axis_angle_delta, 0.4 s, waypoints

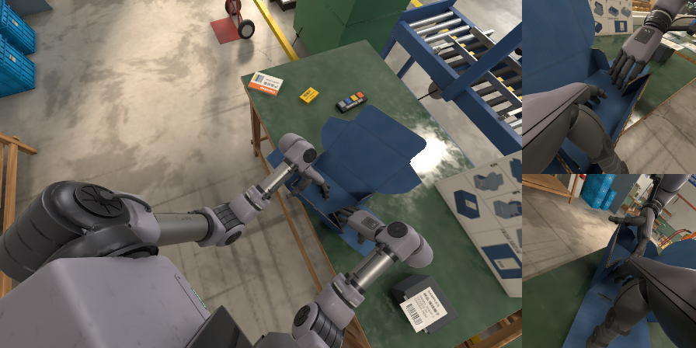R 485 -114 844, 0 0 -100, 7 100 0, 96, tips 15 -12 123, 26 105 124, 5 106 126, -16 107 121, -39 100 104. L 454 61 865, -54 -35 -76, -75 61 25, 96, tips 15 32 112, 27 -119 117, 5 -119 118, -17 -119 113, -42 -112 96. Base. Camera 198 41 1597, 25 27 -93, 73 -68 0

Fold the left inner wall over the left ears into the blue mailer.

right position: -0.6 0.3 0.1; rotation: 0.03 0.17 0.99 0.8; thumb: 0.0 0.0 0.0; index: 0.0 0.1 0.0; middle: 0.0 0.0 0.0; ring: 0.0 -0.1 0.1; little: 0.0 0.3 -0.2
left position: -0.3 0.2 -1.0; rotation: 0.32 0.93 0.20 3.0; thumb: 0.0 -1.6 0.9; index: 0.0 1.0 0.3; middle: 0.0 0.4 0.1; ring: 0.1 0.7 0.5; little: 0.1 0.4 0.3
base: 0.0 0.0 0.0
